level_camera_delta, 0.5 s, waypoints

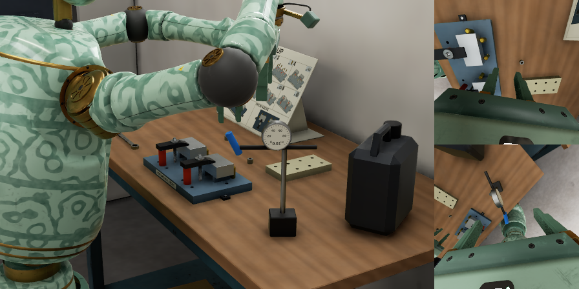R 88 383 1332, -1 100 0, -14 0 -99, 110. L 28 585 1744, 0 100 1, 98 0 22, 34. Base. Camera 716, 0 35 94, 100 1 0

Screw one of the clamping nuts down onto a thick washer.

R500500500 L552562513500453499500 B500500500
